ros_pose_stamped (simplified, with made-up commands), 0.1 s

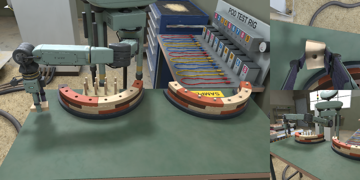R 430 -537 43, 0 0 -100, -97 25 0, 45. Base. Camera 1244 -490 636, -72 38 -58, 44 90 4
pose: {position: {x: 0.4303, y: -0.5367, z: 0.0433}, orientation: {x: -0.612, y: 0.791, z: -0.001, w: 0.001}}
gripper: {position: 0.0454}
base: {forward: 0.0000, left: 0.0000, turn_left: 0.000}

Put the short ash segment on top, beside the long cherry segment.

pose: {position: {x: 0.4104, y: -0.5141, z: 0.0923}, orientation: {x: -0.499, y: 0.866, z: -0.001, w: 0.001}}
gripper: {position: 0.0362}
base: {forward: -0.0002, left: -0.0001, turn_left: 0.000}
